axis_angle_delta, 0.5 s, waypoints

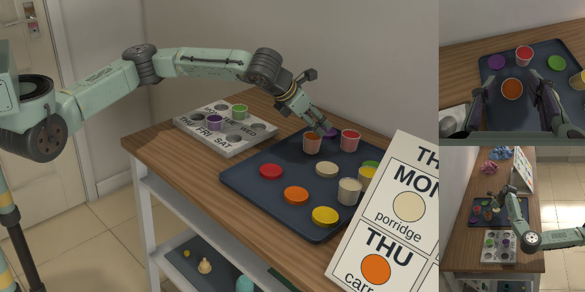R 904 -76 93, 68 2 -73, 3 -100 0, 60. Base. Camera 293 -853 629, 33 77 -54, 92 -40 0

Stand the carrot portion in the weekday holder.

position: 0.0 -0.1 -3.4; rotation: -0.85 -0.51 -0.12 0.1
base: 0.0 0.0 0.0
